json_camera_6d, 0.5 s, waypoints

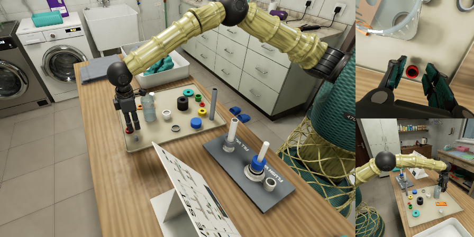R -194 18 824, 3 74 67, 35 62 -70, 49. Camera 612, -3 -74 -67
{"arm": {"position": [-0.194, 0.018, 0.824], "rotation": [0.937, -0.256, 0.238, 0.349, 0.625, -0.699], "gripper": 0.049}}

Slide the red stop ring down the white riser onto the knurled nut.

{"arm": {"position": [-0.195, 0.034, 0.839], "rotation": [0.937, -0.252, 0.240, 0.347, 0.626, -0.698], "gripper": 0.049}}
